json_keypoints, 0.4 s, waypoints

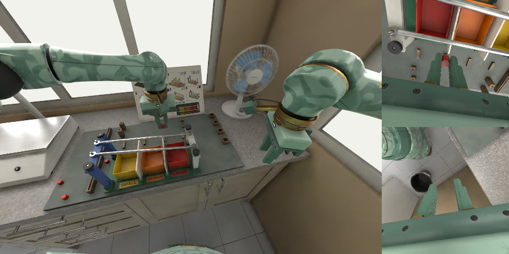R 342 -198 234, 1 0 -100, 99 -14 1, 31. L 485 129 195, 0 1 -100, -23 97 1, 15. Base. Camera 127 4 534, 72 3 -70, 4 -100 0
{"right": {"points": [341.1, -198.0, 353.5, 316.5, -194.7, 233.4, 367.1, -201.9, 233.7]}, "left": {"points": [485.5, 127.8, 315.1, 481.0, 145.4, 195.3, 489.0, 111.8, 195.0]}, "base": [0.0, 0.0, 0.000]}

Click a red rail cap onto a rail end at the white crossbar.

{"right": {"points": [341.1, -198.3, 353.4, 316.5, -194.9, 233.3, 367.1, -202.1, 233.6]}, "left": {"points": [490.6, 32.6, 303.4, 490.4, 42.3, 183.4, 491.0, 22.3, 183.5]}, "base": [-0.1, -0.1, 0.000]}
